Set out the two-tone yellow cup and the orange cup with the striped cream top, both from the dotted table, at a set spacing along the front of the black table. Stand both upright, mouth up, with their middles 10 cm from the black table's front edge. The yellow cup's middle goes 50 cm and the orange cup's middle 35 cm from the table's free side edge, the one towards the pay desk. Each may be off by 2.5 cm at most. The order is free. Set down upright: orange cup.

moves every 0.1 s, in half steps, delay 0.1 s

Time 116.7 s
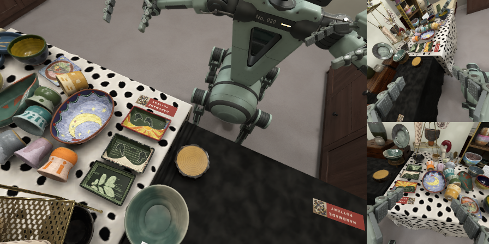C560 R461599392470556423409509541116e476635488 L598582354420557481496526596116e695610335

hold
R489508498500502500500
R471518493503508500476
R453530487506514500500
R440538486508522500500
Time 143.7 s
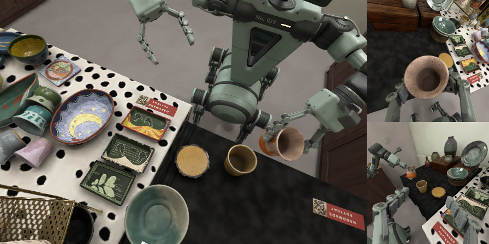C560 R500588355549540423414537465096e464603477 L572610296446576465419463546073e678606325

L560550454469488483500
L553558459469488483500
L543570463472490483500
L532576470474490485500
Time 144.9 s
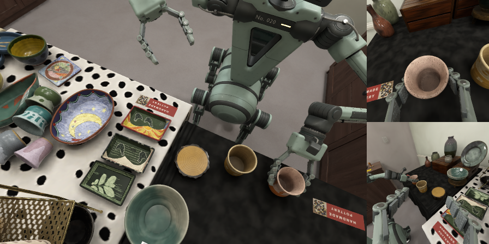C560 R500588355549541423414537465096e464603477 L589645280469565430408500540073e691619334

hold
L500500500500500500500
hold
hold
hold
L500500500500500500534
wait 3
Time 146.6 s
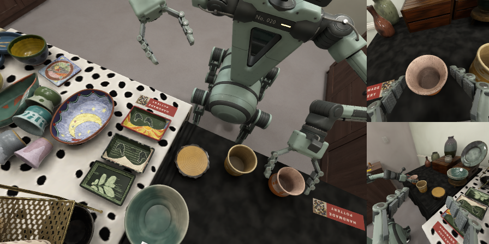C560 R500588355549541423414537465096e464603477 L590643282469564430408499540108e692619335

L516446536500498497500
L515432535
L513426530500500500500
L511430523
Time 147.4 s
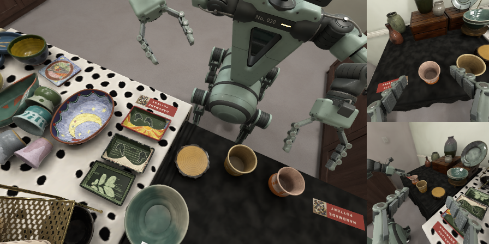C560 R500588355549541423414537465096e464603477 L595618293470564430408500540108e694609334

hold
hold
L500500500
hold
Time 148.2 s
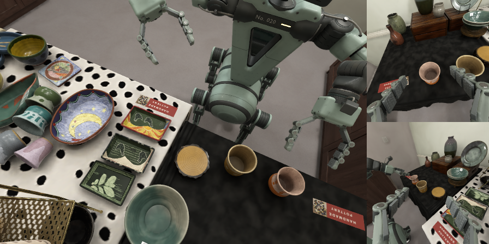C560 R500588355549541423414537465096e464603477 L595617293470564430408500540108e693608334

hold
hold
hold
hold
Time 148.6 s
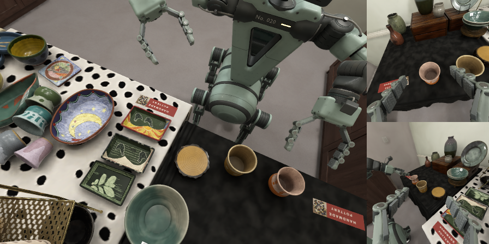C560 R500588355549541423414537465096e464603477 L595617293470564430408500540108e693608334

done
